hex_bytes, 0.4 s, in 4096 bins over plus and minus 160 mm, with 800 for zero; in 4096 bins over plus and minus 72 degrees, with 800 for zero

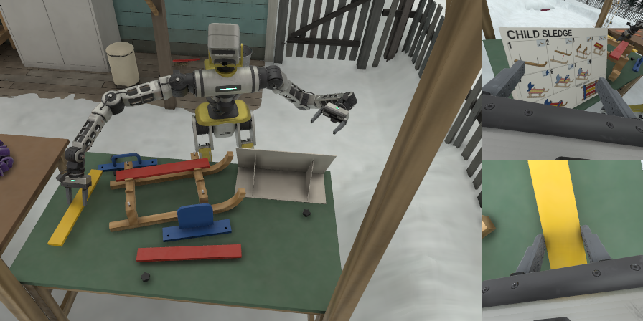R -669 1247 1021, -6 88 -47, -99 0 13, 55. L 397 1054 1327, -66 19 -73, -74 3 68, 110. Base. Camera 1318, 1 69 72, 100 -2 0

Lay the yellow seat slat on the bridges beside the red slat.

9335E340378C8018D296C800800800800800800000800800800
